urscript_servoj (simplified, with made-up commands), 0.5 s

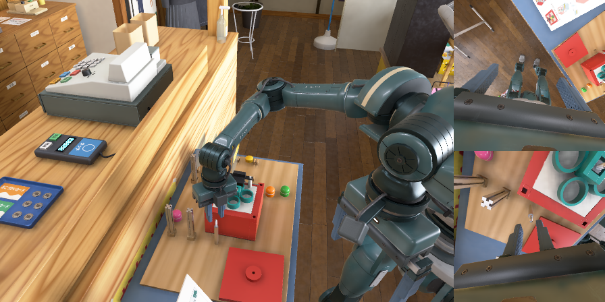R joints 64 60 -76 95 -104 83 -58, 463 -334 143, 0 0 -100, -100 -4 0, 26. L joints 112 30 -82 99 -68 105 -106, 406 94 448, 0 0 -100, 0 -100 0, 110. Torso joints 489. Base. Camera 717 275 876, -34 -72 -61, -91 42 1
right: servoj([1.1152, 1.0444, -1.3186, 1.6654, -1.8109, 1.4454, -1.0061])
right: rq_move(195)
left: servoj([1.9515, 0.5176, -1.4262, 1.7306, -1.1796, 1.8340, -1.8504])
left: rq_move(0)
set_torso([0.489])
set_base([0.000, 0.000, 0.0000])

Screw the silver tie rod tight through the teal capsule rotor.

right: servoj([1.0790, 1.0427, -1.3295, 1.6522, -1.8252, 1.4027, -1.0144])
left: servoj([1.9513, 0.5171, -1.4263, 1.7298, -1.1795, 1.8341, -1.8506])
set_base([0.000, 0.000, -0.0002])
